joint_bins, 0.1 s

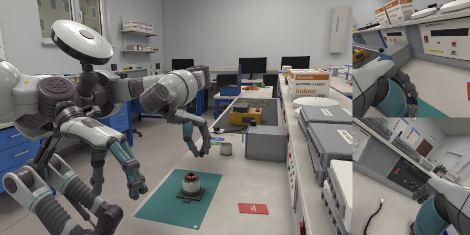R joints 64 114 -28 139 50 -54 77, 585 -483 193, 27 -16 -95, 91 -28 31, 119, tips 21 -14 152, 30 130 154, 6 130 154. L joints 135 20 -94 121 63 -115 153, 657 -40 126, 28 -12 -95, -59 -81 -7, 13, tips 21 -40 153, 34 -74 155, 9 -74 154. Torso joints 284. Base. Camera 877 -918 458, -32 92 -22, 94 33 -2

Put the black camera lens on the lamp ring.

128 128 128 128 128 128 128 255 128 128 128 128 128 128 128 128 128 135 116 123 112 152 132 139 0 128 128 128 128 128 128 128 128 128 128 128 128 128
